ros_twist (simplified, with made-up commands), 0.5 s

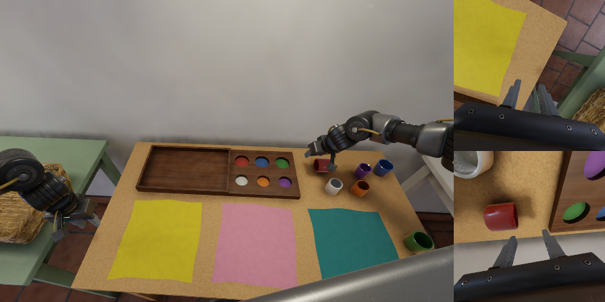R 589 -491 867, 41 -3 -91, 7 100 0, 52. L 460 360 891, 0 0 -100, 9 100 0, 35. Base. Head -12 50. Camera 126 -17 1546, 63 -13 -77, -21 -98 0

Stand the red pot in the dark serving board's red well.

right_twist: {linear: {x: -0.003, y: -0.003, z: 0.000}, angular: {x: -0.12, y: 0.05, z: 0.11}}
right_gripper: {position: 0.055}
left_twist: {linear: {x: 0.000, y: 0.000, z: 0.000}, angular: {x: 0.00, y: 0.00, z: 0.00}}
left_gripper: {position: 0.035}
cmd_vel: {linear: {x: 0.000, y: 0.000}, angular: {z: 0.000}}
head: {pan: 0.00, tilt: 0.00}
